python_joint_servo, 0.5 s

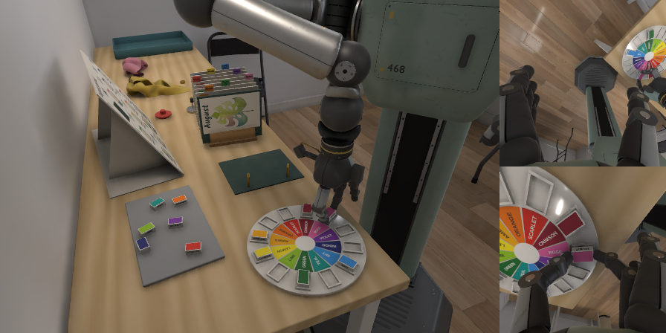R joints 106 25 -111 133 -70 1 22, 352 -89 32, 0 1 -100, -100 10 0, 26, tips 0 -23 145, 23 80 144, 0 21 147, -23 78 145. L joints 155 33 -127 113 -75 49 -111, 443 200 319, 0 0 -100, 0 -100 0, 126, tips 0 76 145, 23 -74 147, 0 -74 147, -23 -74 147. Torso joints 646. Base. Camera 886 87 515, -68 -48 -56, -56 83 -3
right.servo_j([1.844, 0.432, -1.931, 2.326, -1.221, 0.013, 0.380])
right.gripper.move(0.026)
right.move_thumb(0.000, -0.023, 0.145)
right.move_index(0.023, 0.080, 0.144)
right.move_middle(0.000, 0.021, 0.147)
right.move_ring(-0.023, 0.078, 0.145)
left.servo_j([2.707, 0.574, -2.220, 1.976, -1.303, 0.853, -1.936])
left.gripper.move(0.126)
left.move_thumb(0.000, 0.076, 0.145)
left.move_index(0.023, -0.074, 0.147)
left.move_middle(0.000, -0.074, 0.147)
left.move_ring(-0.023, -0.074, 0.147)
torso.move(0.646)
base.move(0.000, 0.000, 0.000)

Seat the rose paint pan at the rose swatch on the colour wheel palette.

right.servo_j([1.833, 0.429, -1.938, 2.322, -1.218, -0.001, 0.377])
right.gripper.move(0.028)
right.move_thumb(0.000, -0.024, 0.145)
right.move_index(0.023, 0.081, 0.145)
right.move_middle(0.000, 0.022, 0.147)
